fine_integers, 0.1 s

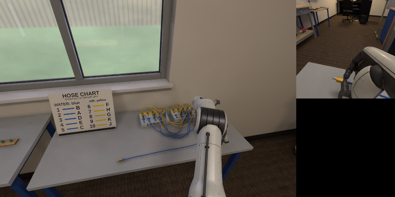R 536 -461 43, -4 -52 -85, -100 7 0, 0, tips 25 51 156, 27 78 157, 9 63 90, -14 59 81, -31 59 73. Base. Camera 30 139 775, 82 -15 -56, -18 -98 0
53617,-46054,4334,18339,-19743,5173,0,2466,5121,15569,2654,7816,15719,940,6260,9042,-1433,5874,8098,-3065,5865,7331,0,0,0

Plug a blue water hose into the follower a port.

53595,-46095,5334,18314,-19726,5153,0,2769,7402,14326,3037,5726,14387,940,6405,8942,-1425,6059,7951,-3012,5866,7284,6,0,-1
